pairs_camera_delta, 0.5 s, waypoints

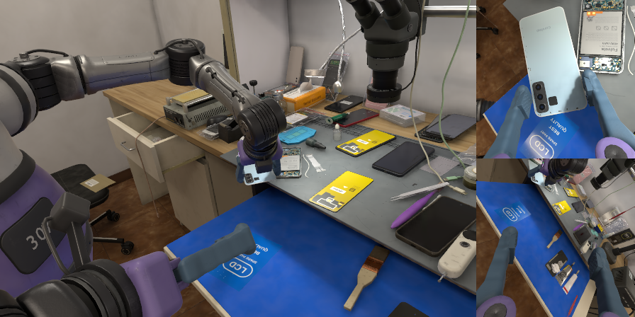R -41 102 368, 46 -7 88, 81 -37 -45, 100. L 47 30 808, 2 46 89, 98 -19 7, 72. Camera 455, -13 -87 -47

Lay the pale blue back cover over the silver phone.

R: position x=+0 y=+0 z=+0 | L: position x=-56 y=-15 z=+42 rotation rx=-4.8 ry=-31.9 rz=-16.6 grip=-5
